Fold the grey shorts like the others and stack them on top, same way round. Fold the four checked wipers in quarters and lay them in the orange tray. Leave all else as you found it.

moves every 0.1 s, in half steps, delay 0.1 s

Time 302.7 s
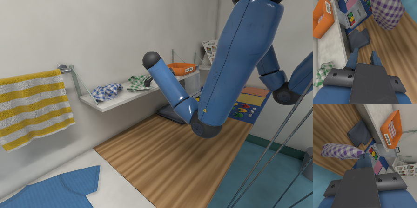C524 R580534457462573557480433572003e629559389 L516557437542566562522559422040e534563349

hold
hold
hold
hold
hold
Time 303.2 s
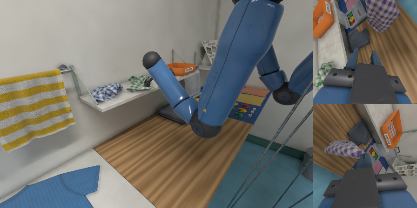C524 R580534457462573557480433572003e629559389 L516557437542566562522559422040e534563349

hold
hold
hold
hold
hold
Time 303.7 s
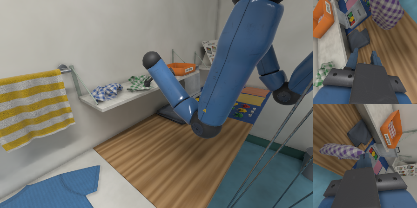C524 R580534457462573557480433572003e629559389 L516557437542566562522559422040e534563349

hold
hold
hold
hold
hold
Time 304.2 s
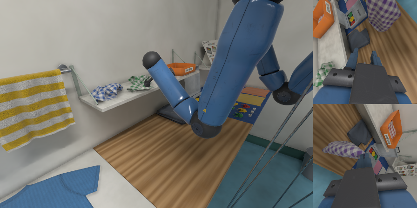C524 R580534457462573557480433572003e629559389 L516557437542566562522559422040e534563349

hold
hold
hold
hold
hold
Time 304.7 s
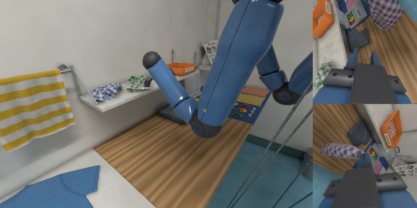C524 R580534457462573557480433572003e629559389 L516557437542566562522559422040e534563349

hold
hold
hold
hold
hold
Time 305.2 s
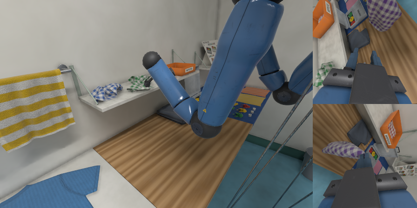C524 R580534457462573557480433572003e629559389 L516557437542566562522559422040e534563349

hold
hold
hold
hold
hold
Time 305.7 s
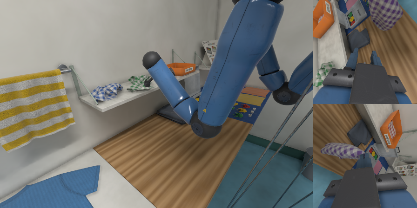C524 R580534457462573557480433572003e629559389 L516557437542566562522559422040e534563349

hold
hold
hold
hold
hold
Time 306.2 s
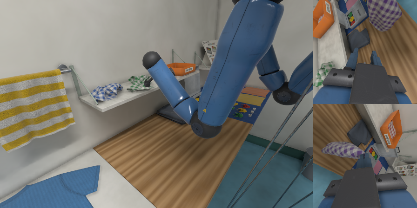C524 R580534457462573557480433572003e629559389 L516557437542566562522559422040e534563349

hold
hold
hold
hold
hold
